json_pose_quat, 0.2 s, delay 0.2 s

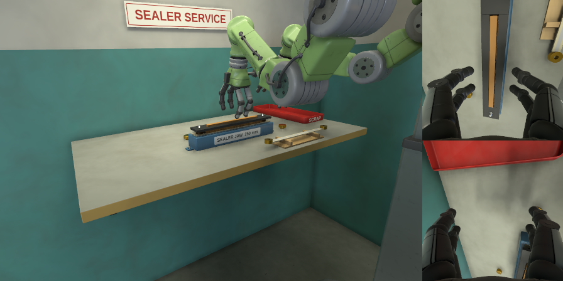R 559 -141 121, 35 4 -93, -94 0 -35, 126, tips 18 -73 147, 18 73 147, -18 73 147, -18 -73 147. L 455 132 115, 19 -3 -98, -98 -2 -19, 67, tips 19 42 147, 18 -41 146, -18 -42 147, -18 42 147. Base. Camera -249 625 288, 83 -46 -32, -50 -87 -4
{"right": {"position": [0.559, -0.141, 0.121], "rotation": [0.142, -0.699, 0.692, -0.112], "gripper": 0.126, "thumb": [0.018, -0.073, 0.147], "index": [0.018, 0.073, 0.147], "middle": [-0.018, 0.073, 0.147], "ring": [-0.018, -0.073, 0.147]}, "left": {"position": [0.455, 0.132, 0.115], "rotation": [0.057, -0.709, 0.699, -0.080], "gripper": 0.067, "thumb": [0.019, 0.042, 0.147], "index": [0.018, -0.041, 0.146], "middle": [-0.018, -0.042, 0.147], "ring": [-0.018, 0.042, 0.147]}, "base": [0.000, 0.000, 0.000]}

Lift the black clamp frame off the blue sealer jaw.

{"right": {"position": [0.557, -0.139, 0.120], "gripper": 0.111, "thumb": [0.018, -0.061, 0.147], "index": [0.018, 0.063, 0.147], "middle": [-0.018, 0.064, 0.147], "ring": [-0.018, -0.064, 0.147]}, "left": {"position": [0.462, 0.130, 0.096], "rotation": [0.021, -0.708, 0.706, -0.027], "thumb": [0.019, 0.041, 0.147], "index": [0.018, -0.042, 0.146], "middle": [-0.018, -0.041, 0.147], "ring": [-0.018, 0.042, 0.146]}}
